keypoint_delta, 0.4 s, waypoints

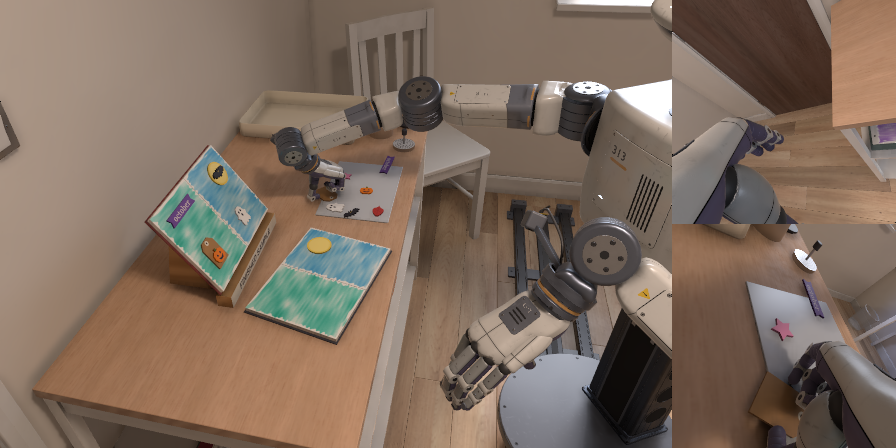R -57 812 1186, 0 100 0, 81 0 59, 29, tips 15 16 108, 16 78 108, 6 43 75, -10 40 66, -21 39 60. L 178 588 433, 0 100 0, 96 0 29, 96, tips 15 12 123, 21 -106 124, 4 -106 125, -13 -107 122, -28 -104 102. Base. Camera 813, -2 61 79, 100 4 0

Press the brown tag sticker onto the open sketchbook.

R500499500515500511485500489t501507498i501492499m500500497r500500497l500500497 L500500500 B500500500
